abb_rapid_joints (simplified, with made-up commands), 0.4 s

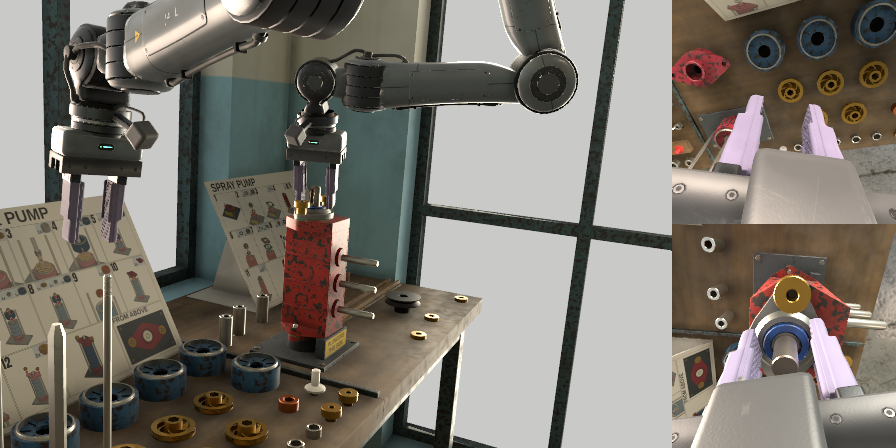R joints -16 25 -36 119 3 -92 94, 272 -165 280, 9 -14 -99, -82 -57 0, 44. L joints -43 6 -2 127 9 -81 -7, 200 275 276, 6 7 -100, -7 -99 -7, 36. Torso joints 736. Base. Camera -564 612 452, 70 -69 -18, -70 -72 7
T_ROB_R: MoveAbsJ [-16.0,24.9,-35.9,119.0,2.8,-92.3,94.3], v10, fine, tool0;
T_ROB_R: g_MoveTo 44.3;
T_ROB_L: MoveAbsJ [-43.0,6.1,-2.1,127.4,8.6,-81.3,-6.8], v10, fine, tool0;
T_ROB_L: g_MoveTo 36.1;
Set_torso [736.4];
Set_base [0.0,0.0,0.0];

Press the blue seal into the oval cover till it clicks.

T_ROB_R: MoveAbsJ [-18.6,20.7,-31.0,119.7,2.5,-93.3,89.0], v50, fine, tool0;
T_ROB_R: g_MoveTo 53.8;
T_ROB_L: MoveAbsJ [-43.0,6.1,-2.0,127.4,8.6,-81.3,-6.9], v10, fine, tool0;
Set_base [0.0,-0.1,0.0];
